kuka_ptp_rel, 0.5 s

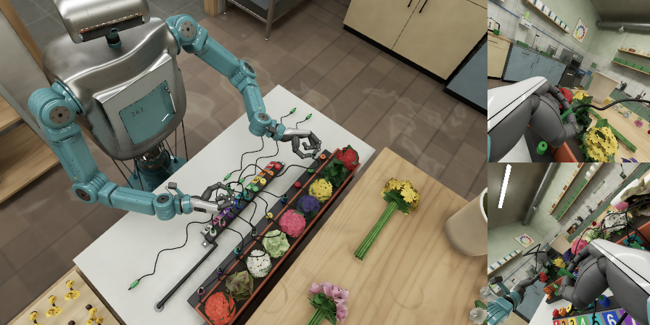R joints 20 14 -25 96 86 -24 25, 523 2 1013, 7 100 3, 100 -7 3, 1, tips 18 35 106, 18 57 108, 6 44 63. L joints 39 35 -41 99 -25 -66 145, 655 288 1027, 91 -24 -33, -29 -95 -12, 2, tips 18 -34 106, 18 -57 109, 7 -45 63. Torso joints 337. Base. Camera 808 -325 1945, -30 40 -87, 74 67 5

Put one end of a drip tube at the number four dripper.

R: PTP_REL {A1 0.09, A2 -6.58, A3 0.46, A4 -6.04, A5 11.85, A6 0.95, A7 -14.13}
R: GRIP(0.0)
L: PTP_REL {A1 -5.22, A2 -10.09, A3 8.30, A4 -16.34, A5 -16.19, A6 11.44, A7 12.35}
L: GRIP(0.0)
